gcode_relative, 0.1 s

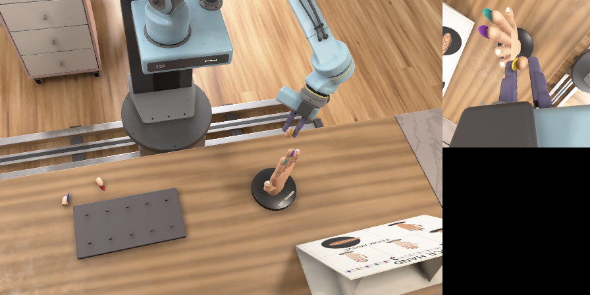R 665 216 261, 37 -40 -84, -72 -69 1, 15. Base. Camera 1141 -174 1129, -46 20 -87, 23 97 10

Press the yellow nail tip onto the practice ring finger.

G91 G1 X0.1 Y1.1 Z0.0 A0.0 B0.0 C0.0 S0.0
